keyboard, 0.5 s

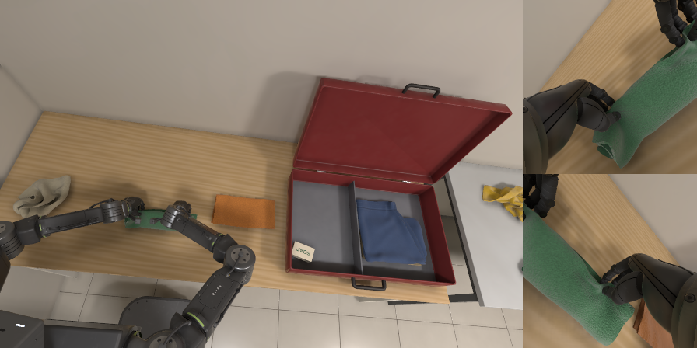R -208 1132 356, 1 99 -17, -1 17 99, 0, tips 13 37 102, 23 46 105, 3 48 106, -11 42 103, -23 43 92. L -375 1133 363, -2 99 -17, -17 -17 -97, 3, tips 18 -35 102, 20 -52 106, 3 -49 105, -11 -45 102, -23 -46 92. Base. Camera 1965, 11 89 45, 99 -12 0

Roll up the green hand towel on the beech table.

R> a2 r13 s20 i6 L> a1 r12 s17 i5 l1 x3
